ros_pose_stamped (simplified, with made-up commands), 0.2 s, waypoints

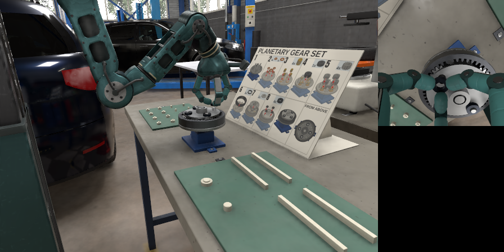R 427 -55 109, 0 0 -100, -99 -16 0, 17, tips 0 -18 137, 15 8 137, -14 8 137. Base. Camera -18 -715 318, 45 83 -32, 87 -49 -5
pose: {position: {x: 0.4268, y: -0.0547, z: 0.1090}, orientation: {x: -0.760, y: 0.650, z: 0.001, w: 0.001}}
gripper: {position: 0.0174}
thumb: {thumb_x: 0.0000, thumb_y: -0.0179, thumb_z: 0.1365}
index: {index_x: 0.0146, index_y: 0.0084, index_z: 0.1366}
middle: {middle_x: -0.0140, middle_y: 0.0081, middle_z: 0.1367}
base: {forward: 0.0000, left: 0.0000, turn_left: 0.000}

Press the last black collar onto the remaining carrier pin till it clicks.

pose: {position: {x: 0.4272, y: -0.0555, z: 0.1081}, orientation: {x: -0.764, y: 0.645, z: 0.001, w: -0.003}}
gripper: {position: 0.0028}
thumb: {thumb_x: 0.0000, thumb_y: -0.0029, thumb_z: 0.1250}
index: {index_x: -0.0049, index_y: -0.0036, index_z: 0.1191}
middle: {middle_x: 0.0055, middle_y: -0.0039, middle_z: 0.1192}
base: {forward: -0.0001, left: 0.0000, turn_left: 0.000}
